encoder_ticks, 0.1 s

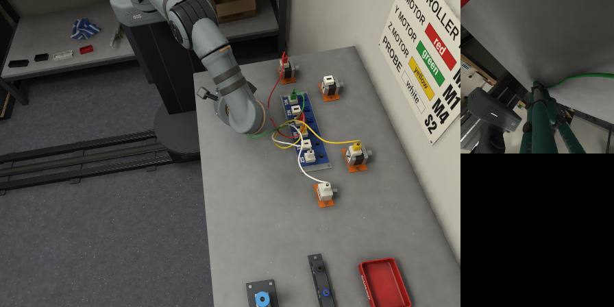R joints -16 -10 78 55 -35 125 -126, 416 194 21, -77 -21 -60, 58 16 -80, 19. Torso joints 776. Camera 1068 222 774, -51 -3 -86, 13 99 -11
1862,1936,2934,2670,1649,3467,619,19,776

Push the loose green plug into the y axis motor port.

1860,1937,2929,2666,1642,3482,612,7,776
